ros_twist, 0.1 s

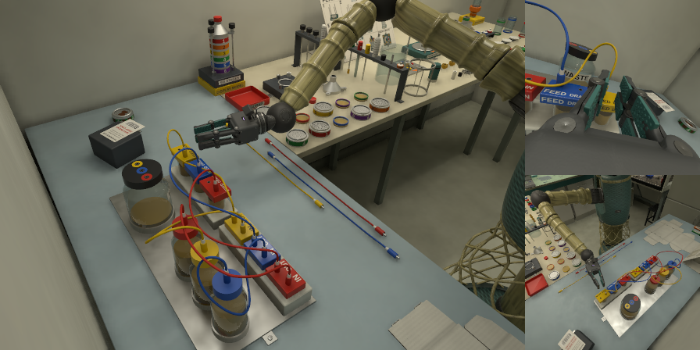R 976 -282 151, 96 26 -5, 26 -96 9, 20. Camera 929 620 737, -10 -77 -63, -99 12 1

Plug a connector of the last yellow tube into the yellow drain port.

twist: {linear: {x: -0.052, y: -0.030, z: 0.036}, angular: {x: -0.68, y: 0.25, z: -0.78}}
gripper: {position: 0.020}
